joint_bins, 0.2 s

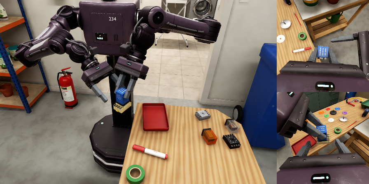R joints 65 24 -57 106 -58 -25 -93, 521 122 187, 41 72 -57, 87 -50 -1, 85. L joints 93 58 -73 115 -76 -6 -62, 540 160 204, 50 -29 -82, -50 -87 0, 34. Torso joints 696. Camera 1090 293 607, -81 -11 -58, -14 99 0

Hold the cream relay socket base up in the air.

126 116 119 111 142 124 114 176 128 128 128 128 128 128 128 0 128
